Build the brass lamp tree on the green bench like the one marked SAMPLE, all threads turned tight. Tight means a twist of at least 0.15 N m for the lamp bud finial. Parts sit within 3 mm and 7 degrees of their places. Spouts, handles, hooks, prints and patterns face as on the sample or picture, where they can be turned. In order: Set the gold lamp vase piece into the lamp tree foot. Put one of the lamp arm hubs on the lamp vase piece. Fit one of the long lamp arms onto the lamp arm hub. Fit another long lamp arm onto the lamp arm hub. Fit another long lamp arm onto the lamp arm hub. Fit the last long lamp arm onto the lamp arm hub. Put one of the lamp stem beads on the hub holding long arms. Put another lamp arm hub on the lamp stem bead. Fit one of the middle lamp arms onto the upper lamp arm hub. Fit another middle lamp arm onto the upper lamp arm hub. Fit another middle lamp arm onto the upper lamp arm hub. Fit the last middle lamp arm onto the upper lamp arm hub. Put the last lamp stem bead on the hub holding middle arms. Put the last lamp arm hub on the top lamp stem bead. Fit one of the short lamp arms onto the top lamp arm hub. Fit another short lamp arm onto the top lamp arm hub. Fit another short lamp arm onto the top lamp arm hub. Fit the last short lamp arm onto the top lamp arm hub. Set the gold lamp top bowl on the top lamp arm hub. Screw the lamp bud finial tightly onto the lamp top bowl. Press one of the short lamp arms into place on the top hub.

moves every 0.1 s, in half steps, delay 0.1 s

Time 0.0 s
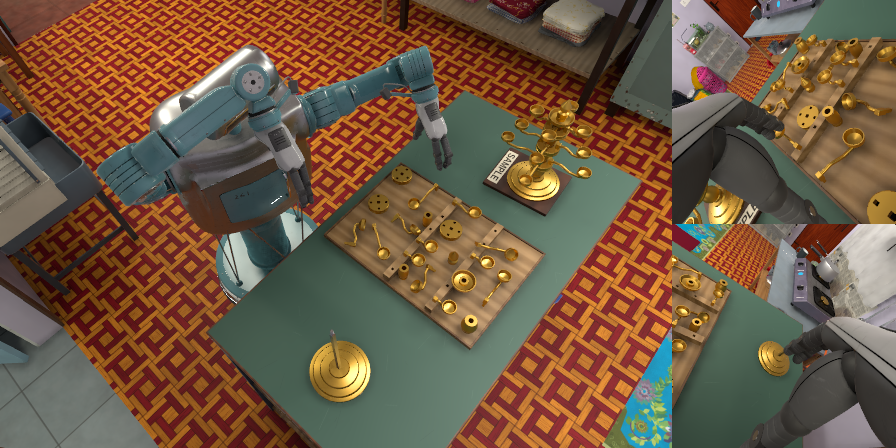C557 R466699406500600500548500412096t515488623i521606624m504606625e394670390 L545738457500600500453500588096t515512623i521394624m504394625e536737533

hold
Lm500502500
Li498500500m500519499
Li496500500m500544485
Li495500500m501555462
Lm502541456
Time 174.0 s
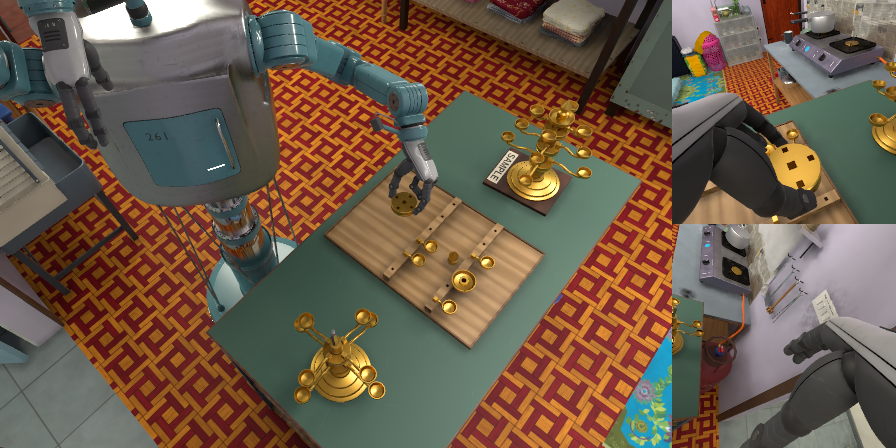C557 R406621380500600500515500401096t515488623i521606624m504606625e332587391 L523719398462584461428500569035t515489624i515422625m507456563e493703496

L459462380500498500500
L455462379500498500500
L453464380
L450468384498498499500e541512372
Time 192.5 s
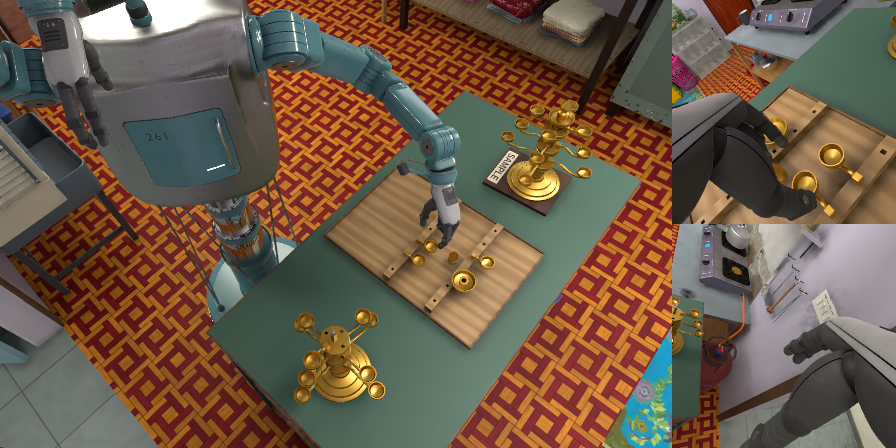C557 R406621380500600500515500401096t515488623i521606624m504606625e332587391 L543752401475596490449495586037t515489624i515418626m506456574e506699488

L502520501500498500500
hold
hold
L498502499
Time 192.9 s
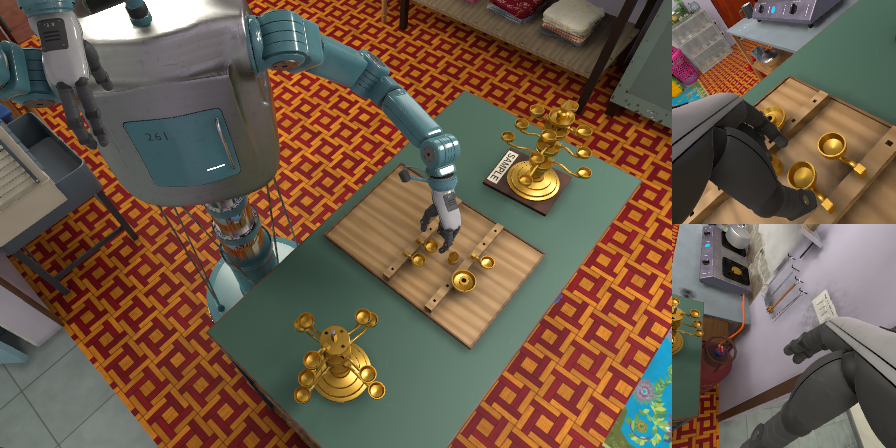C557 R406621380500600500515500401096t515488623i521606624m504606625e332587391 L544756401475596490448495585037t515489624i515418626m506456574e506700487

L499518498498498499500t500495500i500504500
L499536498
L501538498i500505500
L500530500t500496500i500505500
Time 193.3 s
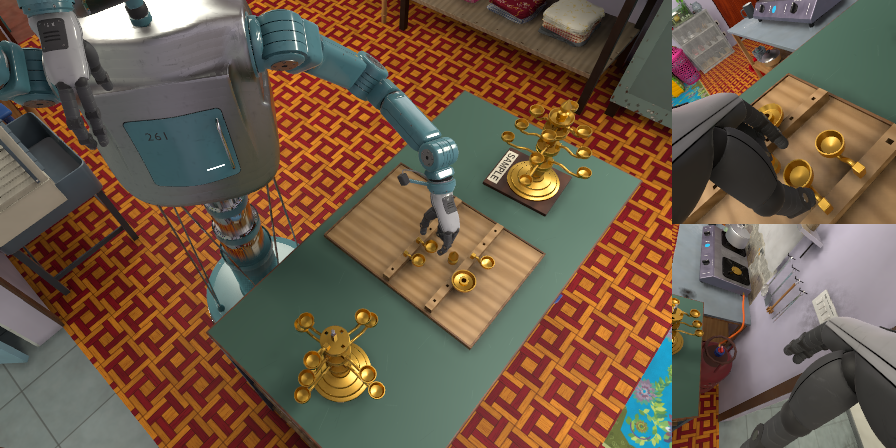C557 R406621380500600500515500401096t515488623i521606624m504606625e332587391 L543761401475596489447496585031t515485624i516421626m506456574e504702486

L500516500i500506500
Lt500496500i500506500
Lt500496500i500506500
Lt500496500i500506500
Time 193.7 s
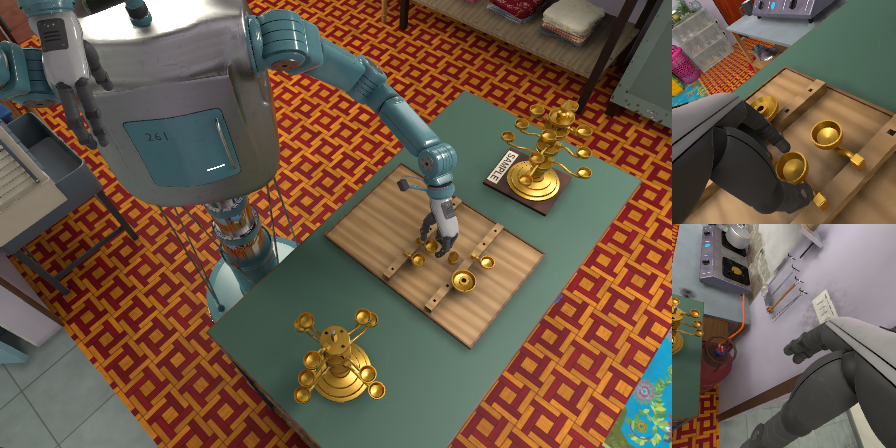C557 R406621380500600500515500401096t515488623i521606624m504606625e332587391 L543764401475596489447496585024t516481624i516428626m506456574e504703485

Lt500496500i500506499
Lt500496500
Lt500496500i500501500
Li500504499
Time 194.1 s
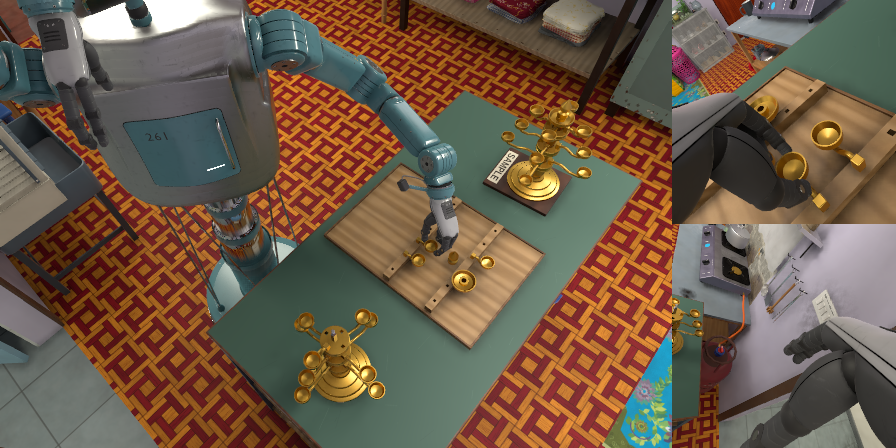C557 R406621380500600500515500401096t515488623i521606624m504606625e332587391 L543764401475596489447496585018t516478624i516432625m506456574e504703485

Lt500491498i501511497m500500497
Lt501485496i502519495
Lt501483496i502519495m500500497
Lt501482496m500500497
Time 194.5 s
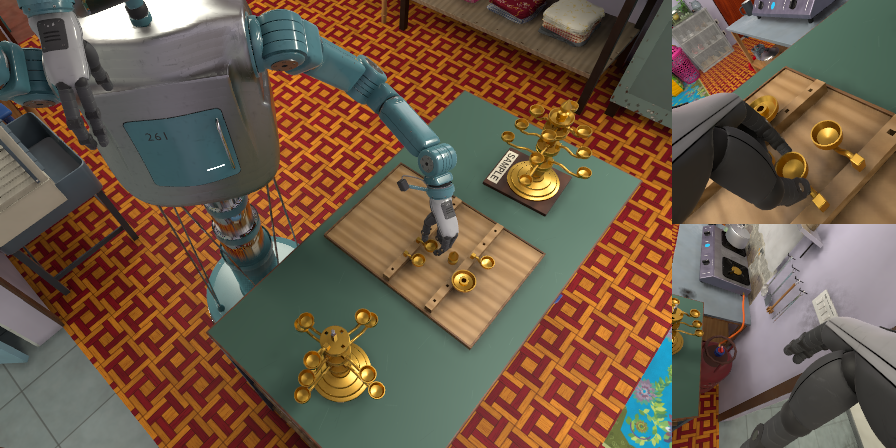C557 R406621380500600500515500401096t515488623i521606624m504606625e332587391 L543764401475596489447496585016t516476624i515433625m506456572e504703485

Lm500500497
L500488500t501482495i503518494m500500497
L500470500m500500497
L497446495
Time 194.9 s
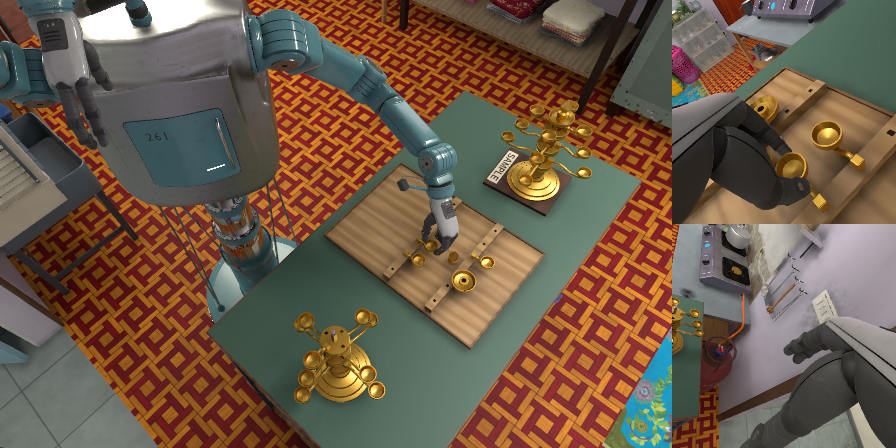C557 R406621380500600500515500401096t515488623i521606624m504606625e332587391 L543762401475596489447496585016t515476624i515434625m506456568e504702486

L493424488m500500497
L483410469
L470404447498498499500m500500497
L459408425
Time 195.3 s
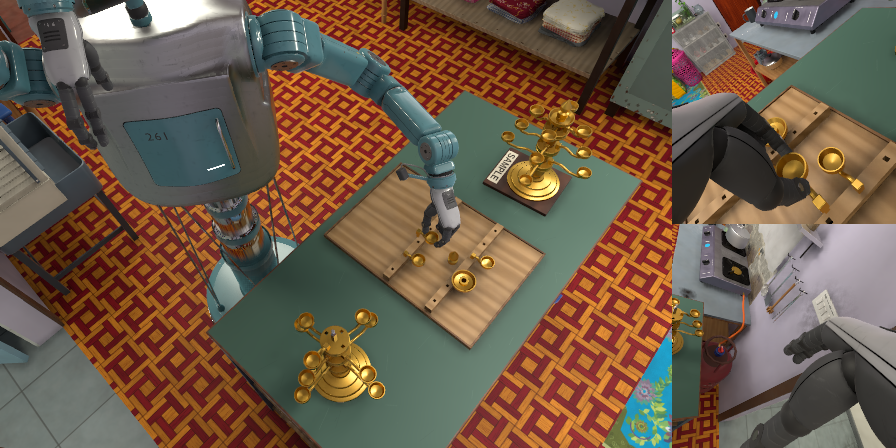C557 R406621380500600500515500401096t515488623i521606624m504606625e332587391 L541746396475596489447496585016t515477624i515434625m507456565e508699486

L450416413
L447426403501498498500m500499499
L444434399
L440440396498498499500
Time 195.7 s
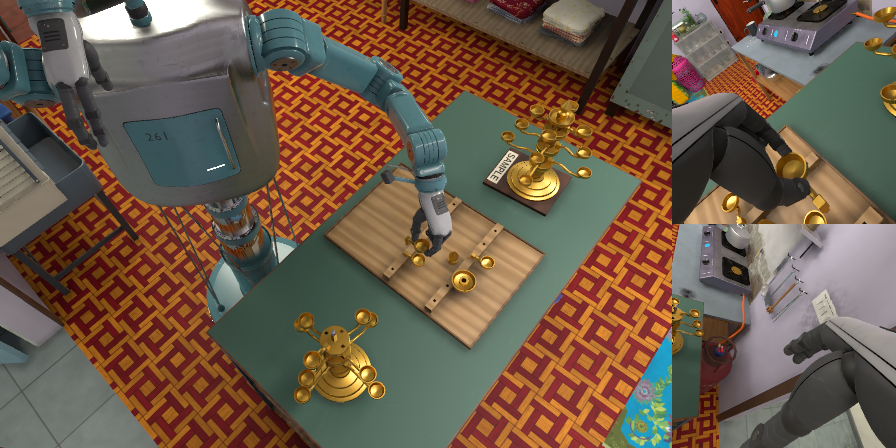C557 R406621380500600500515500401096t515488623i521606624m504606625e332587391 L530729378477597488445497584016t515477624i515434625m507456563e516699471

L439444393496498499500
L439450393498496499500e510504381
L439454391498496499500e494506372
L438458389498498499500
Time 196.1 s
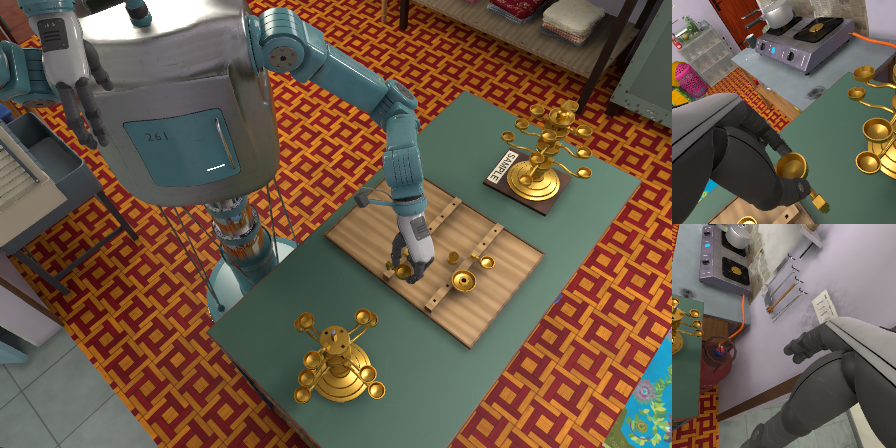C557 R406621380500600500515500401096t515488623i521606624m504606625e332587391 L518718356478597487443498582017t515477624i515434625m507455563e519699447

L438462389
L439468393499500498500
L443472402497498497500
L452480415
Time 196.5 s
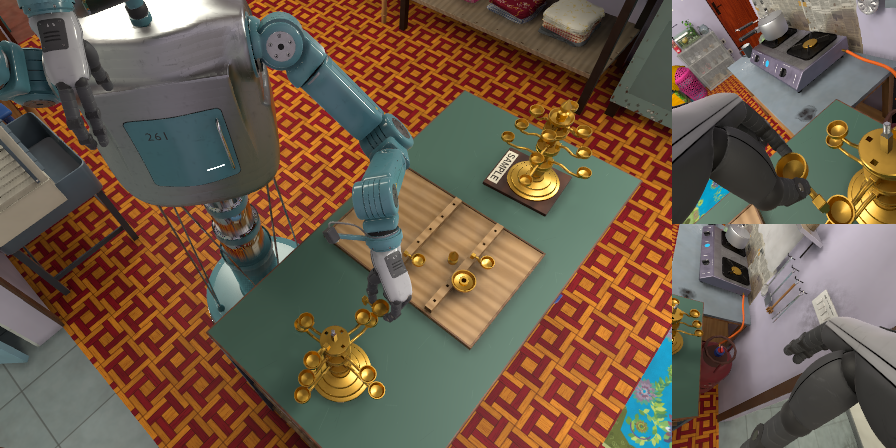C557 R406621380500600500515500401096t515488623i521606624m504606625e332587391 L505711333479597486443499582017t515477624i515434625m507455563e511698422

L460490430
L470500447
L481512468
L491516485
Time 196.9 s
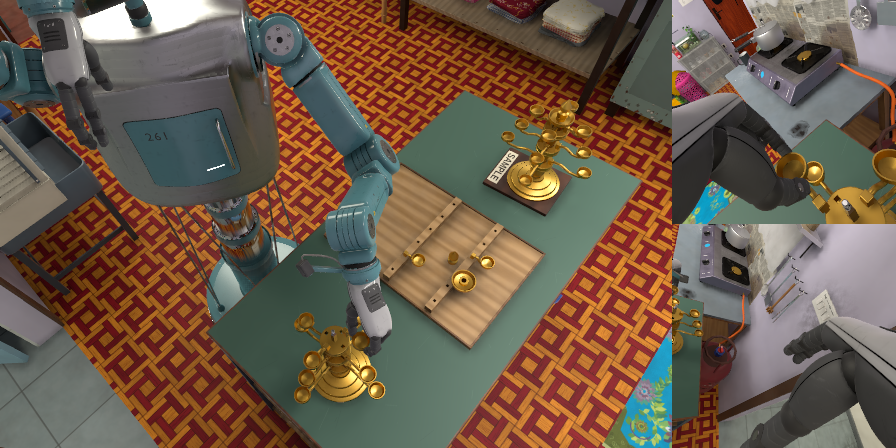C557 R406621380500600500515500401096t515488623i521606624m504606625e332587391 L497710319480597486442500582017t515477624i515434625m507455563e505696411

hold
hold
L500500500
hold
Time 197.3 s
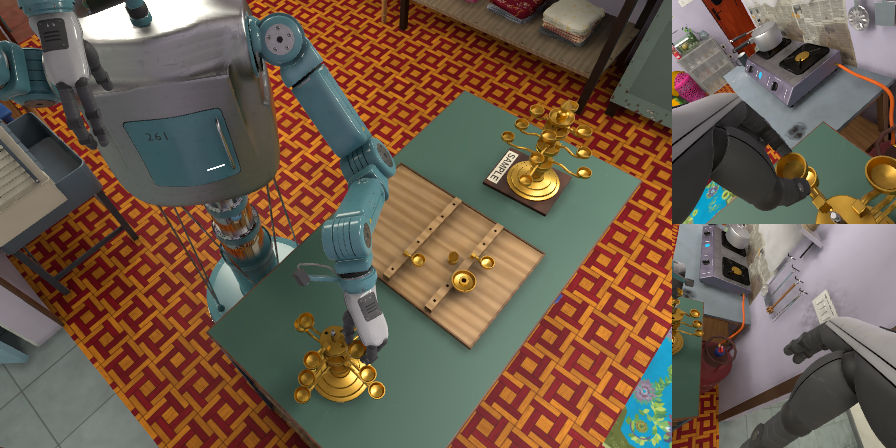C557 R406621380500600500515500401096t515488623i521606624m504606625e332587391 L496712318480597485442500582017t515477624i515434625m507455563e504696411

hold
L501502496
L502506494501502502500
L500508494
L501510496499500502500
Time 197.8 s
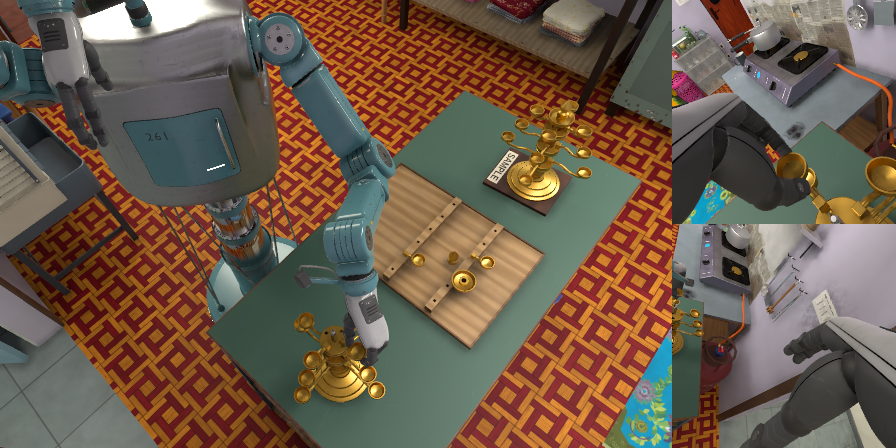C557 R406621380500600500515500401096t515488623i521606624m504606625e332587391 L497713317478597486443499582017t515477624i515434625m507455563e504696411

L500512500
L499512502
L500510500
L500512500
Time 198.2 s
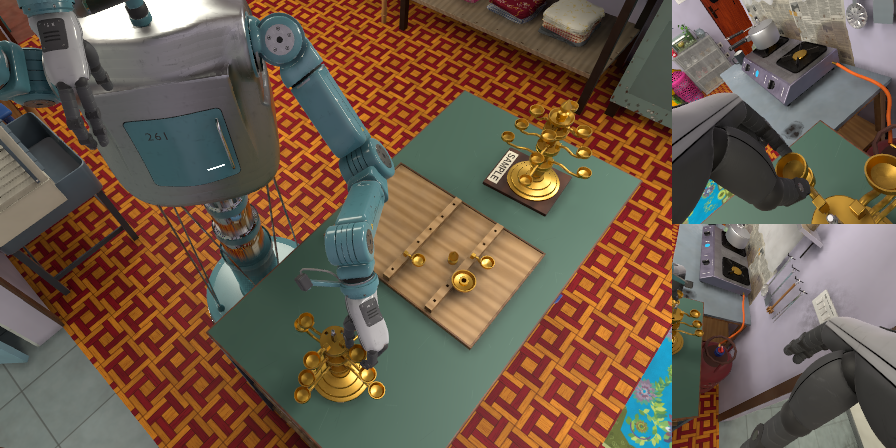C557 R406621380500600500515500401096t515488623i521606624m504606625e332587391 L496715317478596485443499582017t515477624i515434625m507455563e504697411

L500512500
L500510500
L500506500
hold
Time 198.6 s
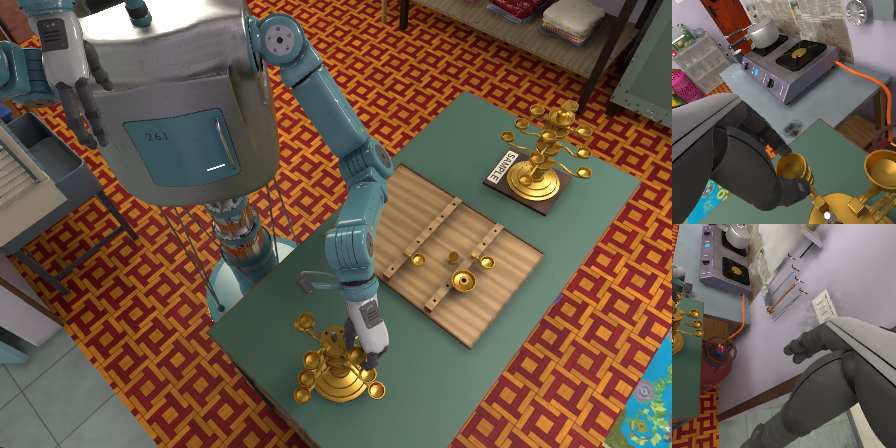C557 R406621380500600500515500401096t515488623i521606624m504606625e332587391 L496717317478596485443499582017t515477624i515434625m507455563e503698412

hold
hold
Lt501490498i502510498
Lt500499500i500501500
Lt500501500i500499500
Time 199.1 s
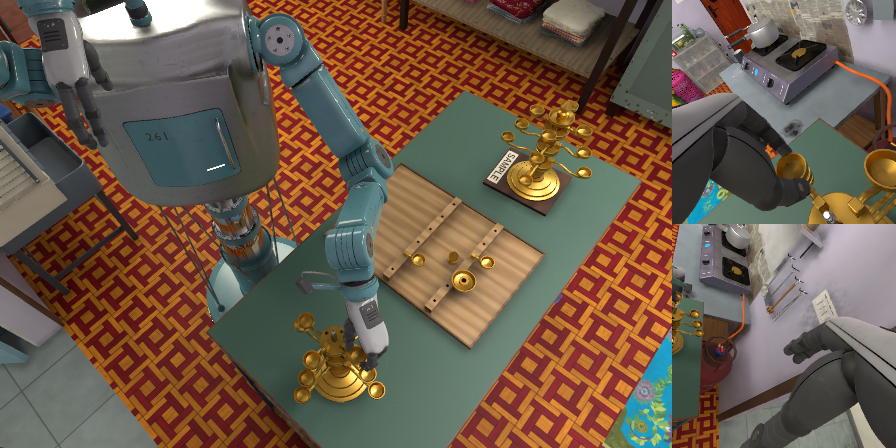C557 R406621380500600500515500401096t515488623i521606624m504606625e332587391 L496718317478596485443499582018t515477624i515433626m507455563e503698412

Lt500502500i500499500
Lt500502500i500499500
Lt500502500i500498500
Lt500507500i500490500m500501504
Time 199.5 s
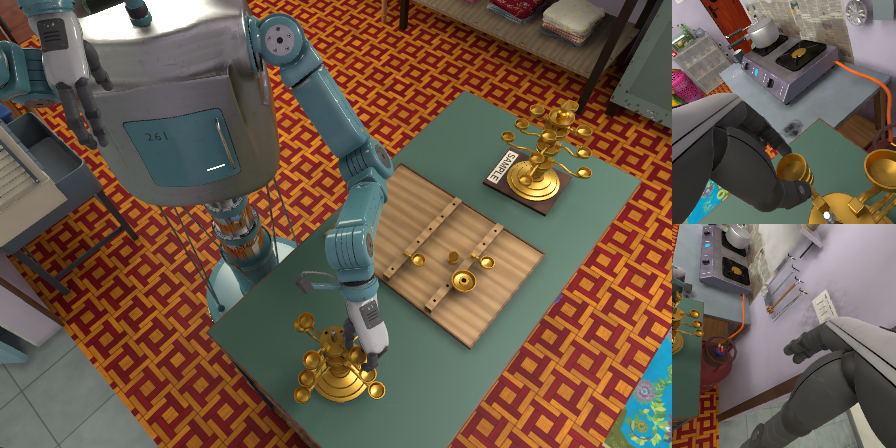C557 R406621380500600500515500401096t515488623i521606624m504606625e332587391 L496717317478596485443499582021t515480624i515431626m507455563e503698412

Lt500510500i500487500m500501506
Lt500508500m500500506
Lm500500506
Lm500500505
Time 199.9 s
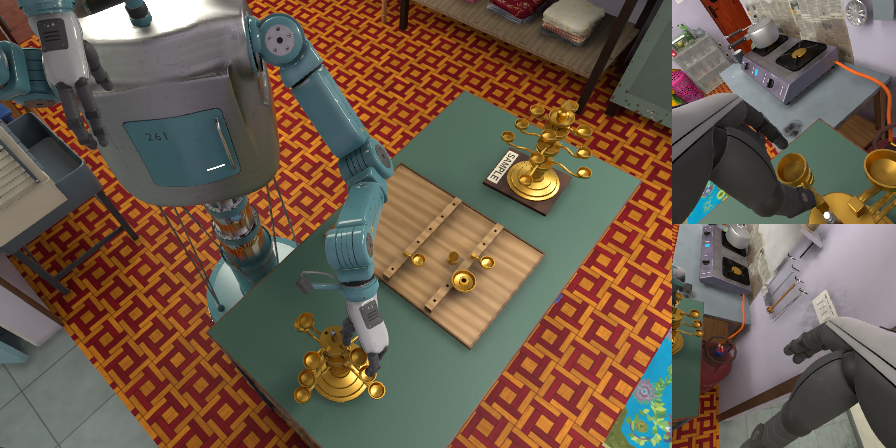C557 R406621380500600500515500401096t515488623i521606624m504606625e332587391 L496717317478596485443499582036t515489624i515418626m507456570e503698412

Lm500500504
L502494501
L501482502
L507476512501506498500
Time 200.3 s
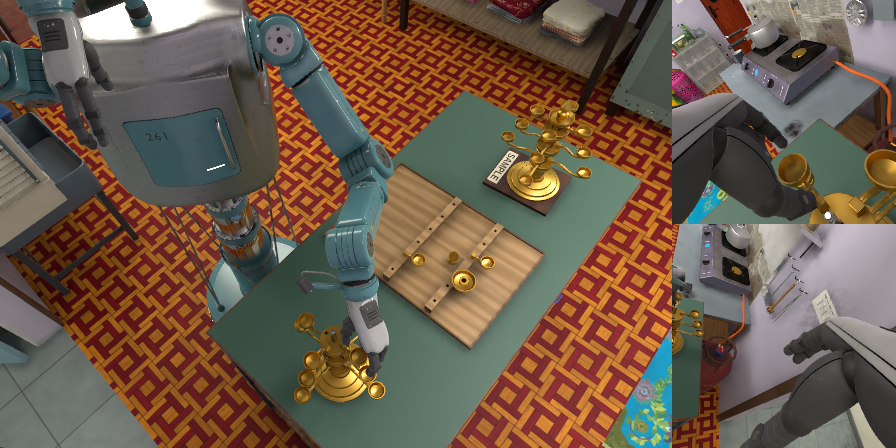C557 R406621380500600500515500401096t515488623i521606624m504606625e332587391 L497716317478596485443500582037t515489624i515418626m507456574e504697412

L519482532503514497500m500500501
L528494551503526495500
L536504567504536493500
L540514578503548490500
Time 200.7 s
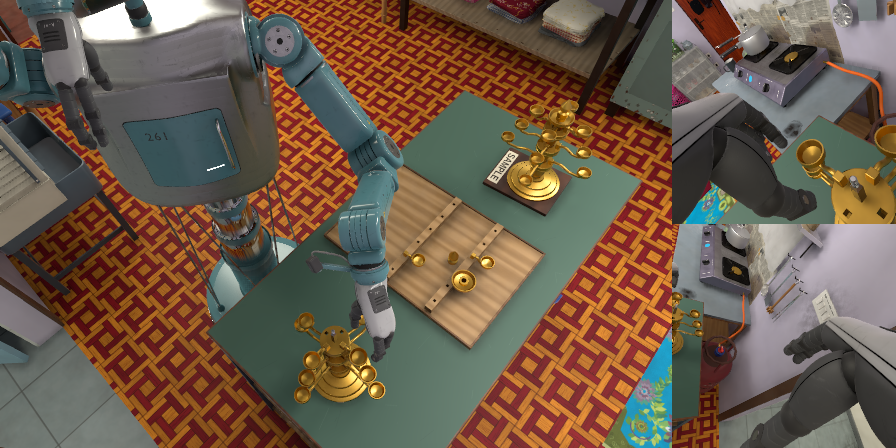C557 R406621380500600500515500401096t515488623i521606624m504606625e332587391 L502714327480598491458500591037t515489624i515418626m507456574e512697420

L542522585503558488500
L542526585502564486500
L542528585502570484500
L540530583500572484500
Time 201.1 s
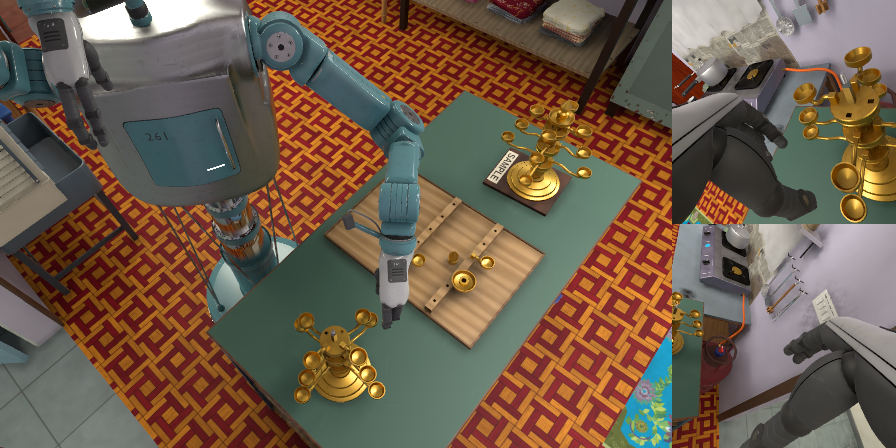C557 R406621380500600500515500401096t515488623i521606624m504606625e332587391 L511719345488599499502501600037t515489624i515418626m507456574e523692439

L539532580496574484500
L537534580493574486500
L535536579491574485500
L535540579491574487500e507490545
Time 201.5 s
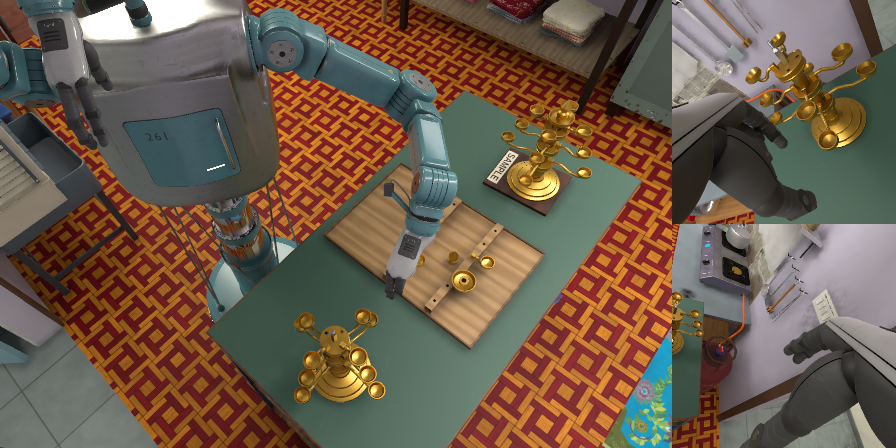C557 R406621380500600500515500401096t515488623i521606624m504606625e332587391 L520726362499600498552502585037t515489624i515418626m507456574e529685453

L535544579488574489500
L537550580488574491500
L538554578486572490500
L535558573486566492500
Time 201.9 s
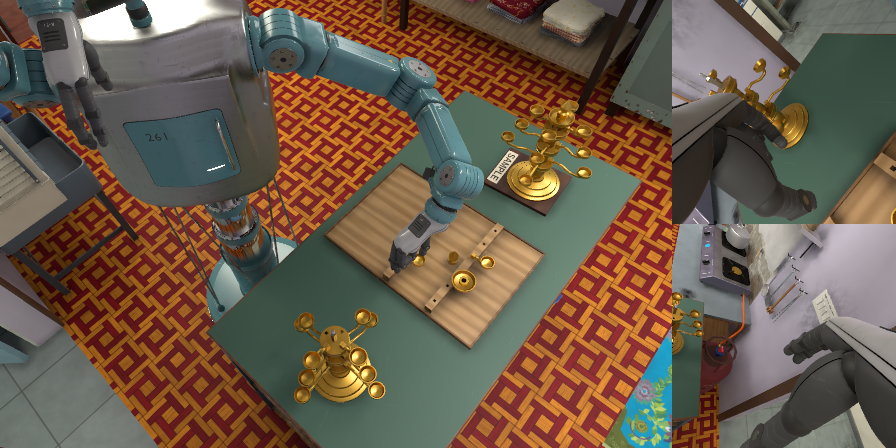C557 R406621380500600500515500401096t515488623i521606624m504606625e332587391 L528736378503599487588504547037t515489624i515418626m507456574e529685460

L530560566489558495500
L527562555490548497500
L520560540492538498500
L514554526494528498500
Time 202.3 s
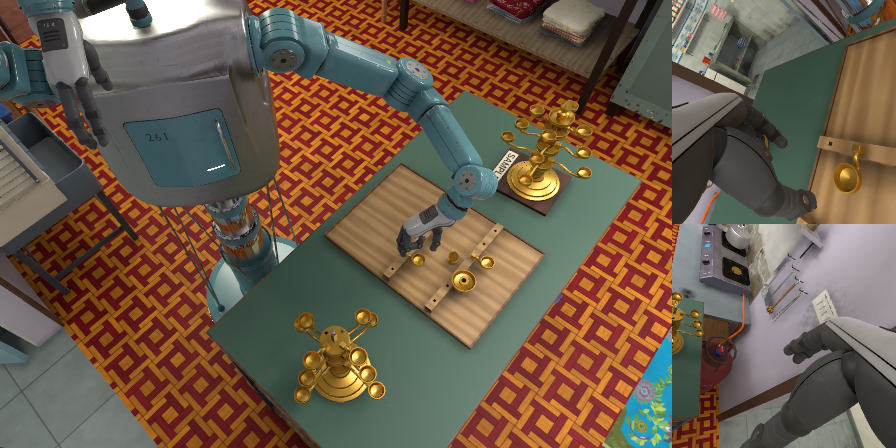C557 R406621380500600500515500401096t515488623i521606624m504606625e332587391 L533749390499598479599504513037t515489624i515418626m507456574e527688460

L507544514496520499500
L502530507499512498500
L502514501
hold
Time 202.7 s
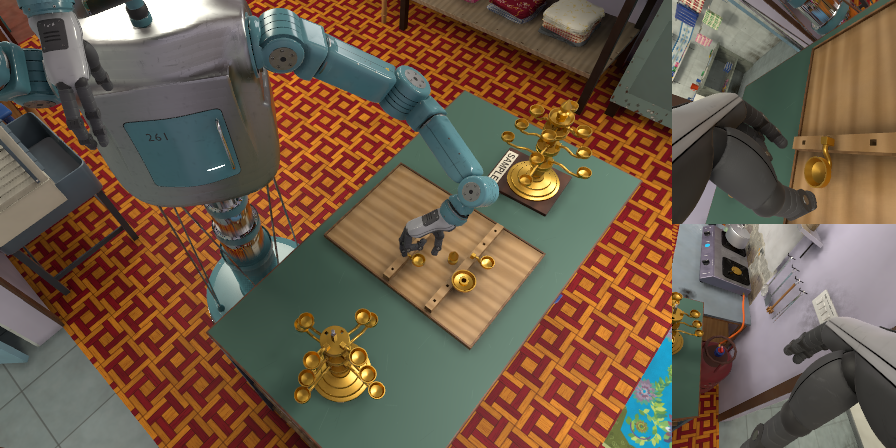C557 R406621380500600500515500401096t515488623i521606624m504606625e332587391 L534756392497597477600504503037t515489624i515418626m507456574e526690457

L500500500500500500500
hold
L500502500t500498500i500502500
L500520500t500495500i500505500
L499540502500502500500
L499544502t500496500i500505500
